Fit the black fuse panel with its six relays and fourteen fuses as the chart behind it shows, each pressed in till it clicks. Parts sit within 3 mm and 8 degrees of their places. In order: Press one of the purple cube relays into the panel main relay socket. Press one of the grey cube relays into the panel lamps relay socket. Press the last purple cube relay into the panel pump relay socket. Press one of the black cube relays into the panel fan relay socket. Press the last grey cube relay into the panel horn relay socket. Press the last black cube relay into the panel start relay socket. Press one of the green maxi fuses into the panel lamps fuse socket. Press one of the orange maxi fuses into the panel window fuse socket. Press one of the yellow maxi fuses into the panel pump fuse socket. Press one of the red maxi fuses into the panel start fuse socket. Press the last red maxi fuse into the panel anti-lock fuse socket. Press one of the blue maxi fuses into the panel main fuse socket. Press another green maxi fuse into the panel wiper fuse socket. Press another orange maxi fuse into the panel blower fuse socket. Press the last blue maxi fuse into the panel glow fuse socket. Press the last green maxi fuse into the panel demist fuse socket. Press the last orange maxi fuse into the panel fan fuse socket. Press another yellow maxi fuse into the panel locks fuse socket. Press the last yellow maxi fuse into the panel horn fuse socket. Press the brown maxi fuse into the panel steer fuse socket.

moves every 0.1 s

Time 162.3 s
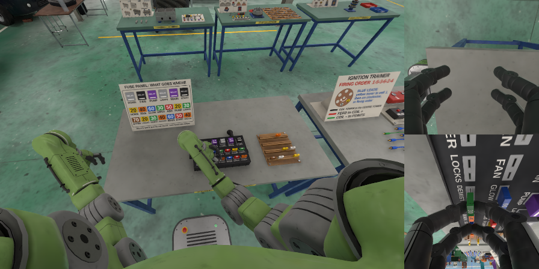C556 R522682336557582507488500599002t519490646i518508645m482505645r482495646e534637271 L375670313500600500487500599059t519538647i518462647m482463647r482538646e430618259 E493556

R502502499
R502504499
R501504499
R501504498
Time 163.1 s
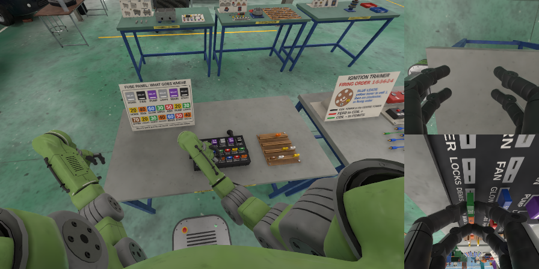C556 R522683336556582507488499599002t518490646i518508645m482505645r482495646e534638271 L375670313500600500487500599059t519538647i518462647m482463647r482538646e430618259 E493556

R502507499
R502508498
R503510498
R503510499
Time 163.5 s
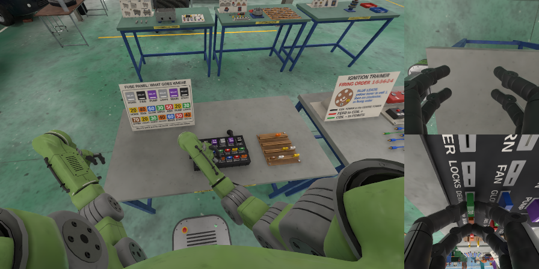C556 R522685336556582508487499599002t518490646i518508645m482505645r482495646e534638271 L375670313500600500487500599059t519538647i518462647m482463647r482538646e430618260 E493556

R503510498
R504512498
R504515499
R504515499
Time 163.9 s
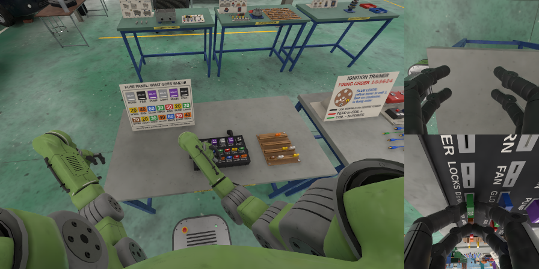C555 R521685337556583508487499599001t518490645i518508645m482505645r482495646e534639272 L375670314500600500487500599059t519538647i518462647m482463647r482538646e430618261 E493556

R504515498
hold
hold
R503511498t501513495i500482492m500483491r500518491
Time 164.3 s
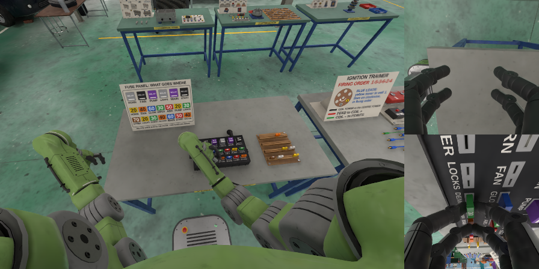C555 R521685338556583508487498599002t517490645i518508645m482505645r482496645e533639272 L375670314500600500487500599059t519538647i518462647m482463647r482538646e430618261 E493556

R503507499t501500500i500499500m500499500r500501500
R502503499t500499500i500501500m500501500r500499500
R502499499t500499500r500498500
R501490499t500499499i500501499m500500499r500498500
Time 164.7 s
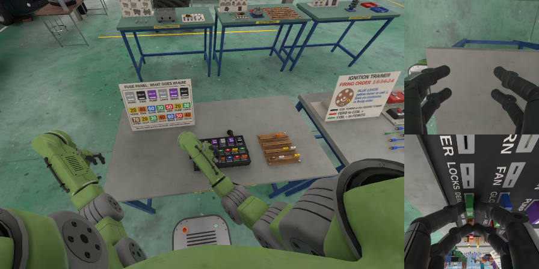C556 R522685336556582507488500599006t518487646i518509645m482508646r482494646e534638270 L375670313500600500487500599059t519538647i518462647m482463647r482538646e430617259 E493556

R504481500t500498499i500502500m500501499r500497500
R515477504t500496500i500506501m500507500r500491500
R528478510t501495501m500508501r500491501
R539487515t501498501i500505501
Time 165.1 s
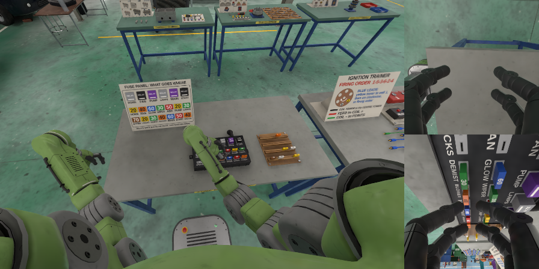C556 R529676339556582507487500599017t518482646i518514646m482514646r482486646e535636271 L375670313500600500487500599059t519538647i518462647m482463647r482538646e430617259 E493556

R545495519t501501501m500504501
R547500520r500498500
R547501520t500501500
R548501519
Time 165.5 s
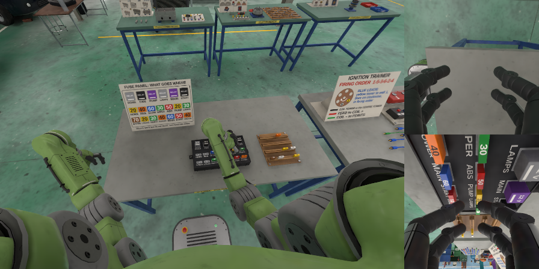C556 R549676348556582507488500599017t519483647i518516646m482517647r482483646e540638272 L375670313500600500487500599059t519538647i518462647m482463647r482538646e430617259 E493556

R548500519
R548501519
R547501520
R547501520
